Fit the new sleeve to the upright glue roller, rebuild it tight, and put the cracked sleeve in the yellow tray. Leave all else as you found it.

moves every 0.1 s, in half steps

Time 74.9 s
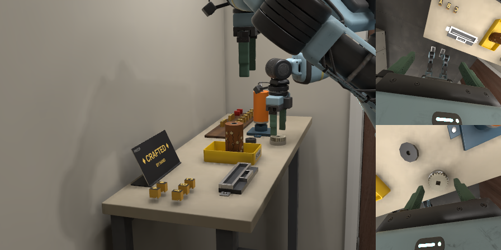C513 R573601645500600500552500586074e649544659 L532532515500600500524500597110e541500442

R500546500
R500540500
R500532500
R500518500
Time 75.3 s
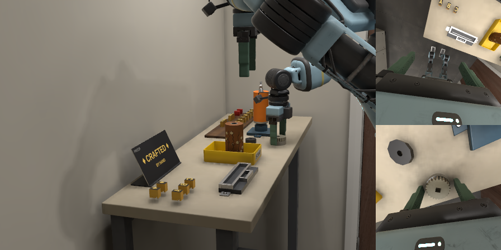C513 R573609645500600500552500586074e648545659 L532532515500600500524500597110e541500442

hold
hold
R500500500500500500471
hold
hold
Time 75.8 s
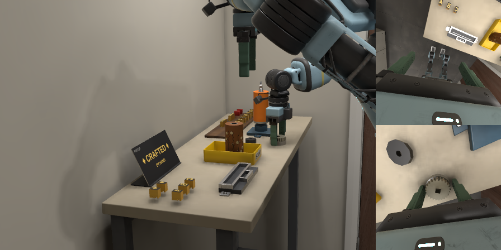C513 R573609645500600500552500586058e648545659 L532532515500600500524500597110e541500442

hold
R500496500
R500478500500506500500
R500456500500512500500
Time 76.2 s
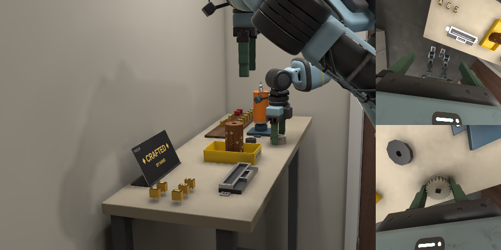C513 R573608645500600500553500585055e648545659 L532532515500600500524500597110e541500442

R500430500500520500500
R500408500500526500500
R498394500500530500500
R500390500500532500500
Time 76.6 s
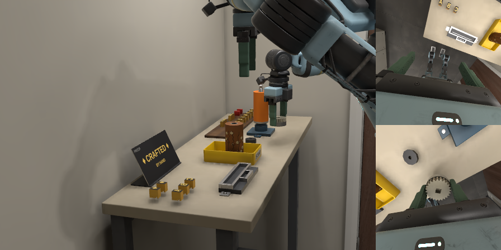C513 R573589645499600500567500574055e649541659 L532532515500600500524500597110e541500442

R498390502500534500500
R498392508500536500500
R494400522500538500500
R490414536500538500500
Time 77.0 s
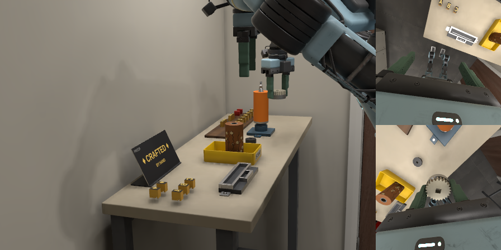C513 R572567647499600500585501553055e647529657 L532532515500600500524500597110e541500442

R485432556500538500500e484456488
R481452574500536500500
R479474590500536500500
R477488598502536500500
